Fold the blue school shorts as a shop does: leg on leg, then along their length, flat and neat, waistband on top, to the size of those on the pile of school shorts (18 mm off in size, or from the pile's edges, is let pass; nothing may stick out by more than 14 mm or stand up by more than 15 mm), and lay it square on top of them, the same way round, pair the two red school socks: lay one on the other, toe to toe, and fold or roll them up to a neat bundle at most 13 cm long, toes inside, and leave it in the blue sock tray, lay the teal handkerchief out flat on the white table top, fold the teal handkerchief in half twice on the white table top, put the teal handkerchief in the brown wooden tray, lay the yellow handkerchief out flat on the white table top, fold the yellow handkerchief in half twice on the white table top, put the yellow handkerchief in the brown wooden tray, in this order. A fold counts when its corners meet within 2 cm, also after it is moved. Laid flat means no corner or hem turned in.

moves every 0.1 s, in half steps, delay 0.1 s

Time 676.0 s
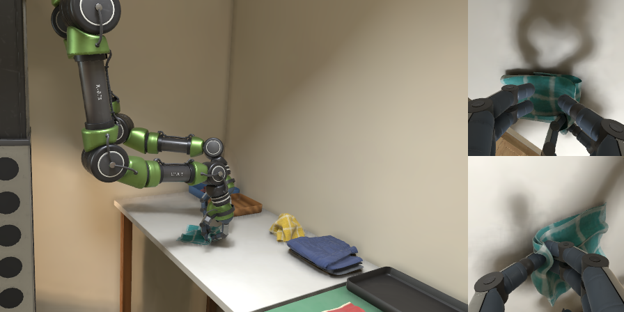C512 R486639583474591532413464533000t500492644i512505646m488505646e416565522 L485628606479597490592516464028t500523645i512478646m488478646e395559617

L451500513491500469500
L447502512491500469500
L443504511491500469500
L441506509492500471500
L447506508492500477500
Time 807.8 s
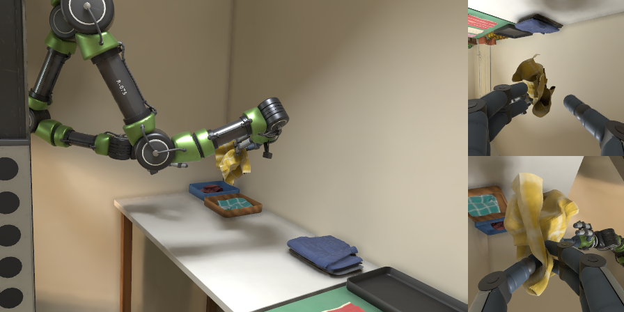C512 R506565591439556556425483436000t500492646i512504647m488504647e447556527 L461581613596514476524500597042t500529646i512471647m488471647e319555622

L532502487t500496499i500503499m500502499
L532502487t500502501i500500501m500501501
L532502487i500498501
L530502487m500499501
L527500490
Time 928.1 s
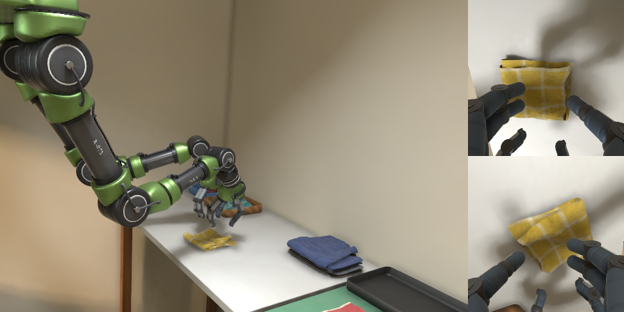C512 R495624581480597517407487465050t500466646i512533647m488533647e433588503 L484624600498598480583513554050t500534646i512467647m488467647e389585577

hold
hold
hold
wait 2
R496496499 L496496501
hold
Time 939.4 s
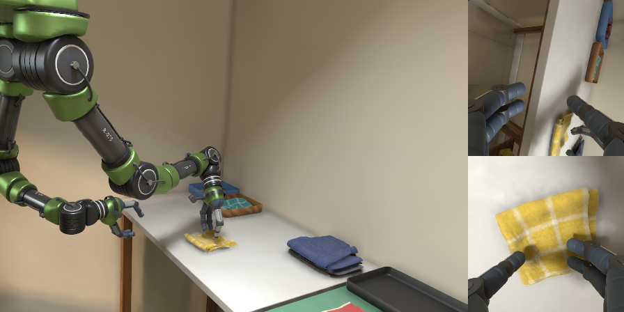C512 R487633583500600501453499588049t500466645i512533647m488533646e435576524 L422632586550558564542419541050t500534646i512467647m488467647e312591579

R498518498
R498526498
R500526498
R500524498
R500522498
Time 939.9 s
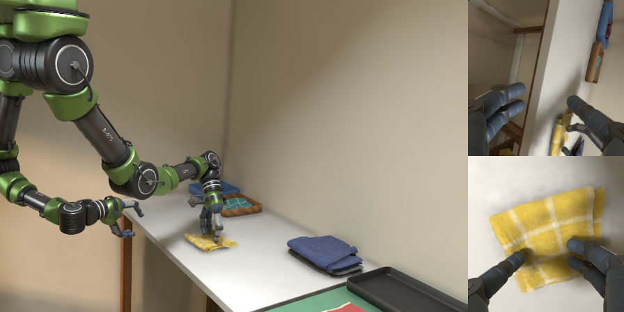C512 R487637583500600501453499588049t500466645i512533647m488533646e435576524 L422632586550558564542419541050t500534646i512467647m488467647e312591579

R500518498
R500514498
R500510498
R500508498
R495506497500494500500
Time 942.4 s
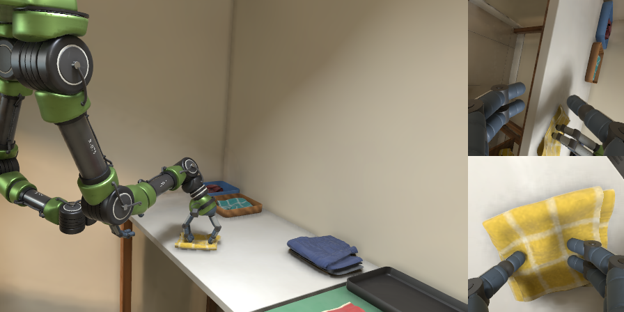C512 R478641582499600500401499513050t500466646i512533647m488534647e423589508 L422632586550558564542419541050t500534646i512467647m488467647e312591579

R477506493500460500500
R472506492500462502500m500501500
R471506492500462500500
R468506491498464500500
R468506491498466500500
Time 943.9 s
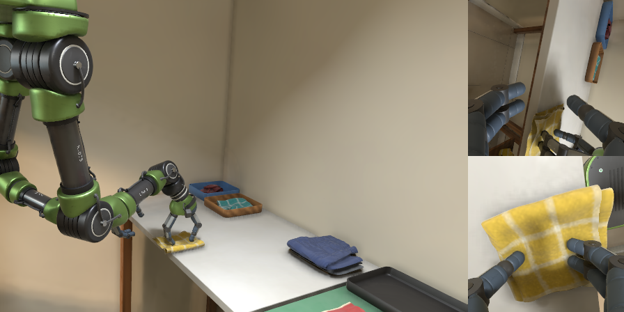C512 R462641579500600500409499458051t500465646i512533647m488533646e414595493 L422632586550558564542419541050t500534646i512467647m488467647e312591579

R483508494t500501499
Rt500502499
R491506495
hold
R495506497
Rt500501501m500501501
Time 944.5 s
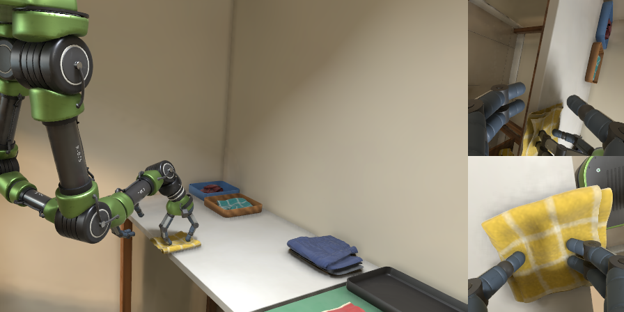C512 R460641579499600500409499458050t500466645i512533646m488533647e413595492 L422632586550558564542419541050t500534646i512467647m488467647e312591579

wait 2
R497500496
R497492496
R497478494t500500501
R499466494t500499500
R500458490i500499500m500499500
R502458484
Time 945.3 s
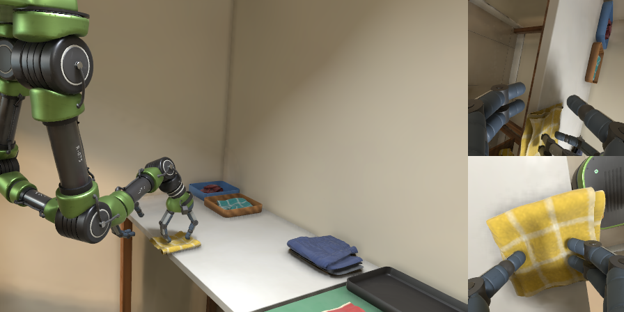C512 R460637578499600499409498458051t500466646i512534647m488534647e413595492 L422632586550558564542419541050t500534646i512467647m488467647e312591579

R505462477502500498500
R506466473501500496500
R507470469505500491500
R509476464506500489500
R510480460508500487500
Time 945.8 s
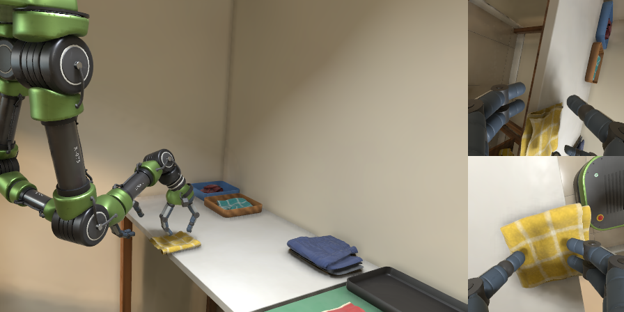C512 R461630573502600501409502458050t500466646i512533647m488533647e412596489 L422632586550558564542419541050t500534646i512467647m488467647e312591579

R512484458508500489500
R514486457508500489500
R514488459506500489500
R512488460506500489500
R512488458506500489500
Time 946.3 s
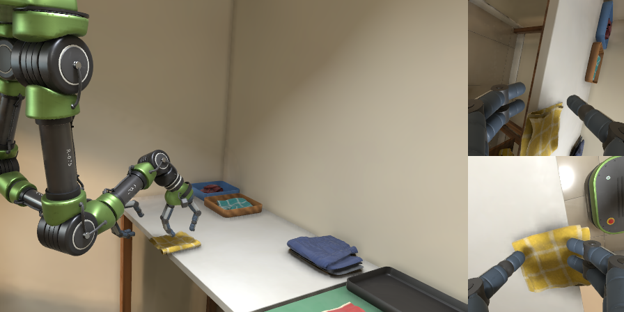C512 R464627565510599507410512458050t500466646i512533647m488533647e408598480 L422632586550558564542419541050t500534646i512467647m488467647e312591579

R512490458507500491500
R512492458506500489500
R510494458506500489500
R510496456508500487500
R510496456510500486500 L499504494502500498500
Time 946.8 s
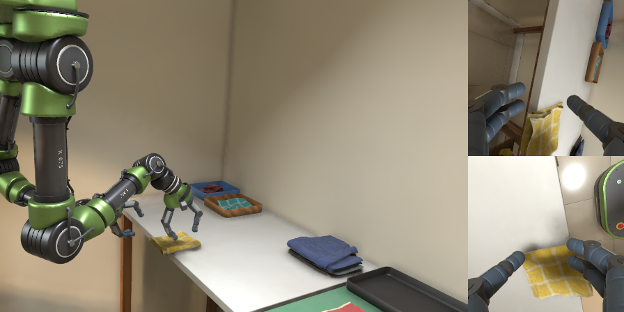C512 R467625556518598512411521459050t500466646i512533647m488533647e404598470 L422632586550558564542419541050t500534646i512467647m488467647e312591579

R507498454510500484500 L502508488504500497500
R505500455510500484500 L505514479505500495500
R505502455512500484500 L508518472507500493500
R505506455512500484500 L508522471507500491500
R503506455511500482500 L509522468507500491500
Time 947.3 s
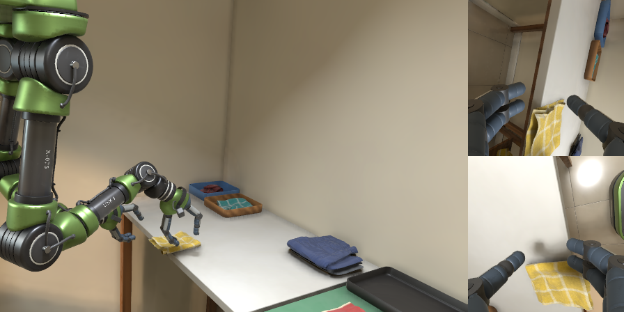C512 R469625547529594519414534461050t500466646i512533647m488533647e397597458 L423635583552554566539416538050t500534646i512467647m488467647e315592579

R501508455511500482500 L510522470507500491500
R502510457511500482500 L512522470509500491500
R501510464510500484500 L512522470509500491500
R498510472508500489500 L514522470509500491500
R498506484505500493500 L514520470509500491500
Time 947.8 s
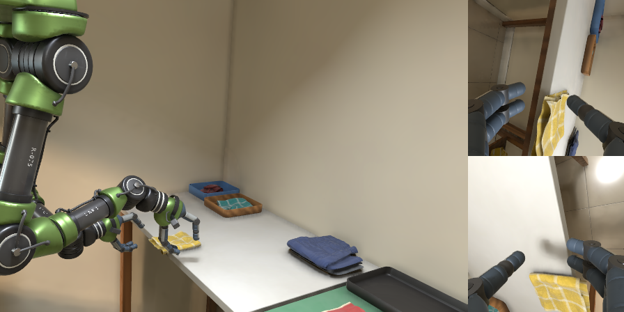C512 R470626538540588527419547464050t500466646i512533647m488533647e388593445 L425639576555546569533411533050t500534646i512467647m488467647e323595578

L516518471509500491500
L518518471507500491500
L518518471507500493500
L520516471507500491500
L518514471509500491500
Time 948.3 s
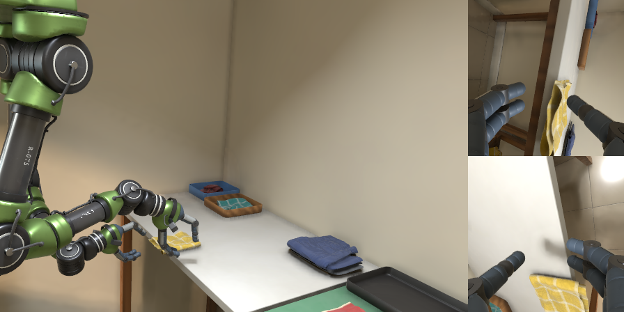C512 R470627537542587528420549465050t500466646i512533647m488533647e386591443 L429643570558538572526407527050t500534646i512467647m488467647e332597573

L516512475507500493500
L511508480505500495500
hold
L501500494502500498500
L500500498
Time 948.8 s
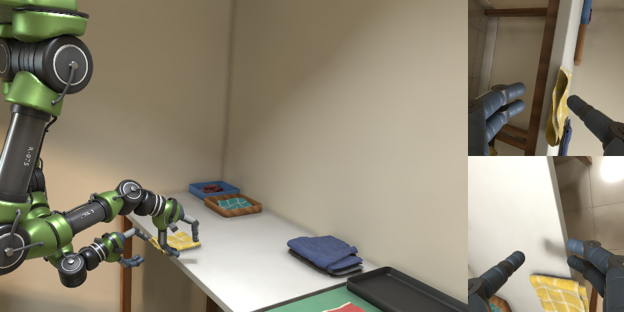C512 R470627537542587528420549465050t500466646i512533647m488533647e386591443 L432645566560532573522405523050t500534646i512467647m488467647e339598567

hold
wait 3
R498500500 L498500502
hold
L498500502
hold
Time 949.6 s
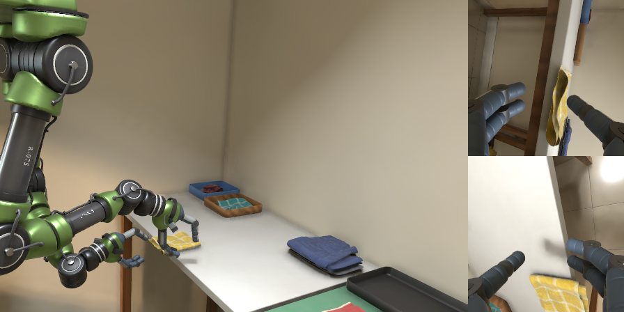C512 R469627537542587528420549465050t500466646i512533647m488533647e386591443 L432645566560531574522405523050t500534646i512467647m488467647e339598567

L498500500
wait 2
L503498504498500502500
L507498509495500507500
L515496516492500511500
L519494519490500514500
L525492520490500516500
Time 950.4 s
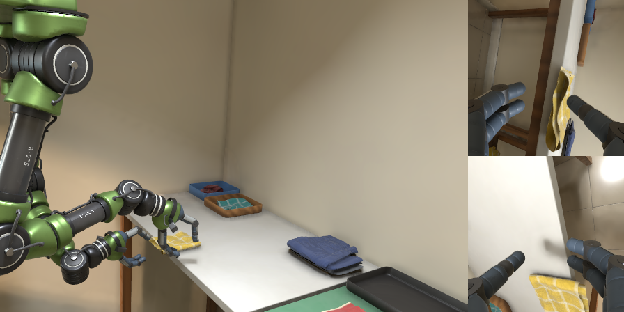C512 R469627537542587528420549465050t500466646i512533647m488533647e386591443 L433645568558536573526407526050t500534646i512467647m488467647e338598568

L525490520490500516500
L525490518490502514500
L525490518490502514500
L525490518492500511500
L527490518492500511500
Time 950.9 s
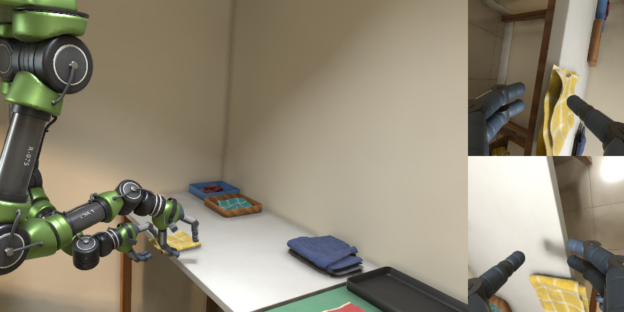C512 R469627537542587528420549465050t500466646i512533647m488533647e386591443 L439644572554548569536413532050t500534646i512467647m488467647e335597569

L527494518
L525500518497500505500
L520506515
L514510510
L507514505
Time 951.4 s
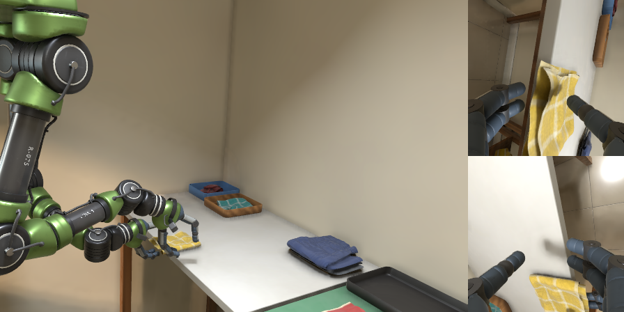C512 R469627537542587528420549465050t500466646i512533647m488533647e386591443 L445644576551553568540416535050t500534646i512467647m488467647e337598567

L502516502
L500518500
L500518500
L498518500
L498514500
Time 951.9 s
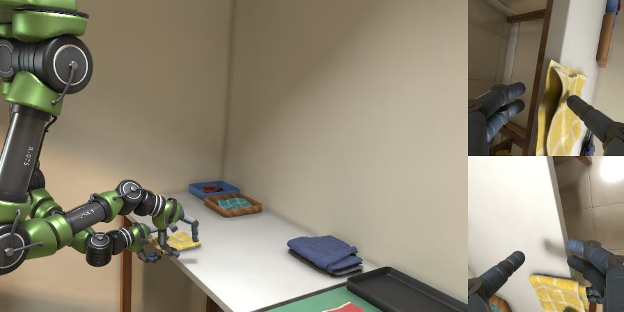C512 R469627537542587528420549465050t500466646i512533647m488533647e386591443 L445648576552553568540415535050t500534646i512467647m488467647e338598566

L496508499
L493502495
L491500493
L489500494
L489500494
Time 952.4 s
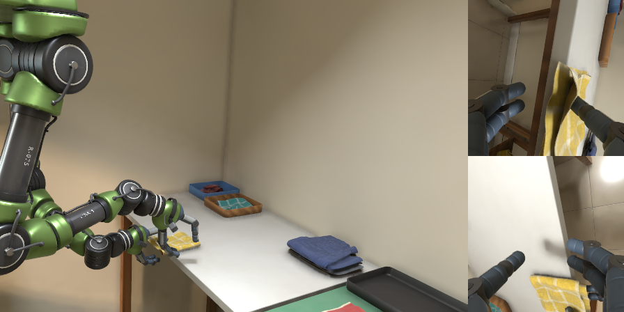C512 R469627537542587528420549465050t500466646i512533647m488533647e386591443 L444649575552553568540415535051t500535646i512467647m488467647e339598566

L489500494
L489500494
L491500495t500499499
hold
hold
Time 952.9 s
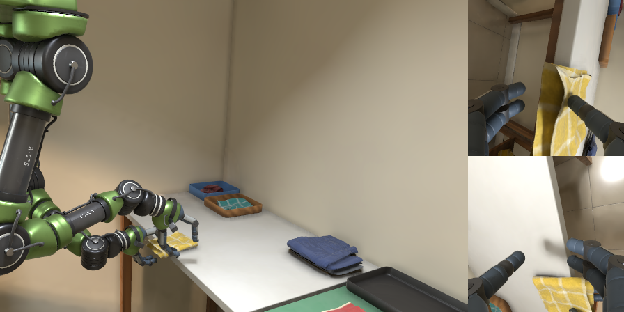C512 R469627537542587528420549465050t500466646i512533647m488533647e386591443 L442649574552553568540415535051t500535645i512467647m488467647e338598566

Lt500498500
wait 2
L500496500505500491500
L502494500512500484500
L502494500516500475500
L500494500518500473500t500500501
L500494500518500473500t500501500
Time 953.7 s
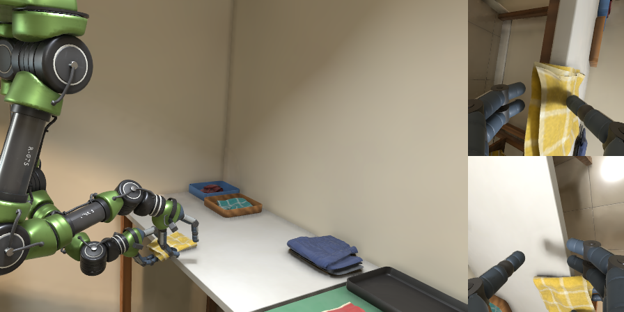C512 R469627537542587528420549465050t500466646i512533647m488533647e386591443 L443648574556543571532410530049t500533645i512467647m488467647e339598566

L500494500516500475500
L498496500515500478500
L498496498511500482500
hold
L498498498503500495500
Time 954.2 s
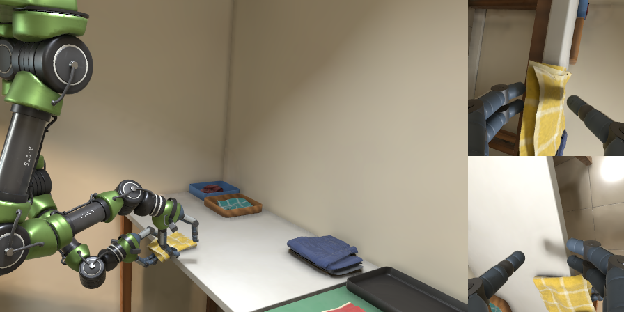C512 R469627537542587528420549465050t500466646i512533647m488533647e386591443 L443647574562525574516403519050t500534645i512467647m488467647e345598563

L498498500
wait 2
L498498500t500495500i500505500m500505500
L498496500
L498494500t500495500i500505500m500505500
L498494498t500495500i500505500m500505500
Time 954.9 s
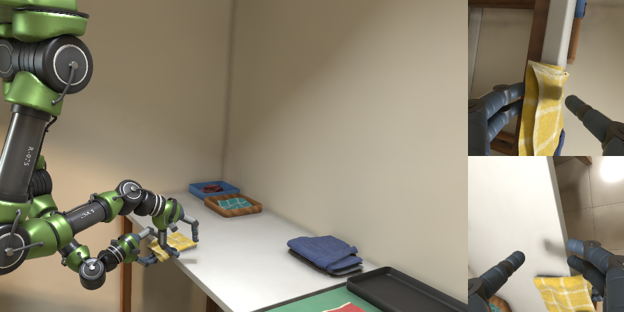C512 R469627537542587528420549465050t500466646i512533647m488533647e386591443 L443646574562524575515403518044t500531645i512470647m488470647e346598562

L498494498t500495500i500505500m500505500
L498494498t500495500i500505500m500505500
L500492500t500495500i500505500m500505500
L500492500t500495500i500505500m500505500
L498494500t500495500i500505500m500505500
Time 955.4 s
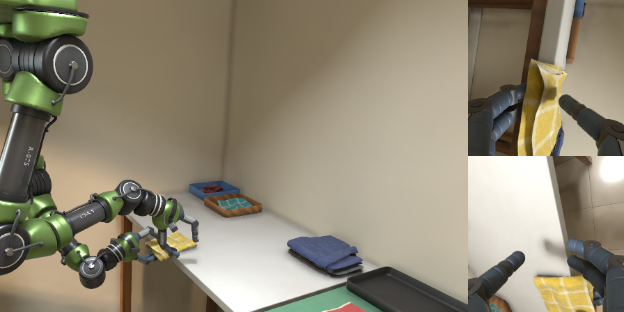C512 R469627537542587528420549465050t500466646i512533647m488533647e386591443 L443645574562524575515403518029t500523645i512477647m488477647e345598563

L498494500t500495500i500505500m500505500
L498494500t500495500i500505500m500505500
L498494500t500495500i500505500m500505500
Lt500495500i500505500m500505500
L498496498t500495500i500505500m500506500
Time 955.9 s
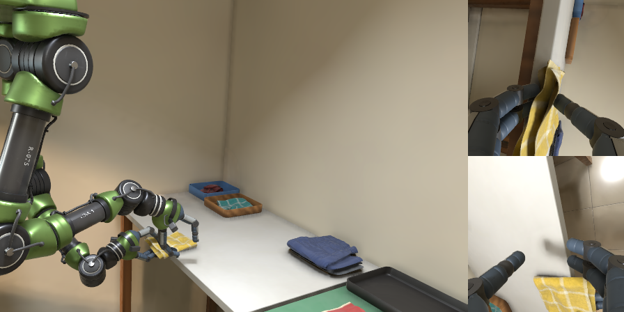C512 R469627537542587528420549465050t500466646i512533647m488533647e386591443 L443644574562524575515403518014t500516645i512484647m488484647e344598563

L498496498t500495500i500506500m500506500
L498494500t500495500i500506500m500506500
L498496500t500495500i500506499m500506499
Lt500495500i500506499m500507499
Lt500494499i500506499m500507499
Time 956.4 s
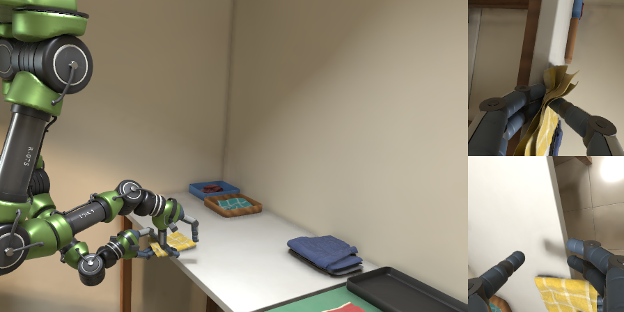C512 R469627537542587528420549465050t500466646i512533647m488533647e386591443 L442643574562524575515403518001t500509646i512491647m488491647e343598564

Lt500498499i500506499m500507499
Li500508499m500508499
Lt500493497i500506497m500506497
Lt500482492i500512494m500514493
Lt500473485i500519489m500520489
Lt500471483i500523488m500523488
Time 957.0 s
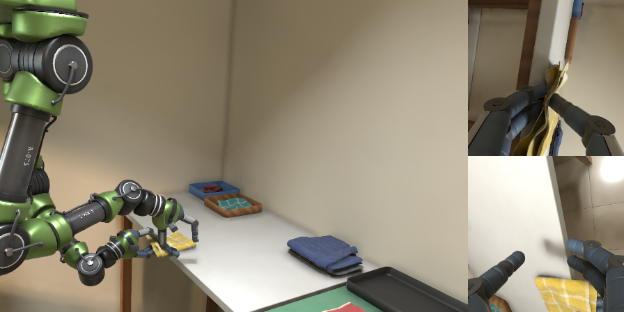C512 R469627537542587528420549465050t500466646i512533647m488533647e386591443 L442643574562524575515403518000t500509646i512493648m488493648e343598564

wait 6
L500488502
L500474502
L502456502
L503444504t500474485i500521489m500521489
L505436507500500500500t500480490i500517492m500516492
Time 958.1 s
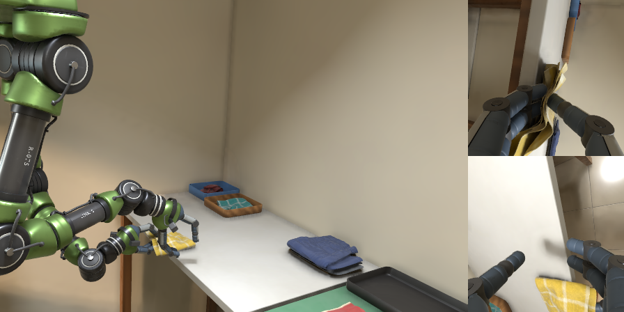C512 R470627537542587528420549465050t500466646i512533647m488533647e386591443 L443639574562524575515403519000t500508646i512493648m488493647e341598565

L510434513500500502500t500485493i500512494m500512494
L515434516498500502500
L517436520
L520440525498500502500
L521444529m500512495
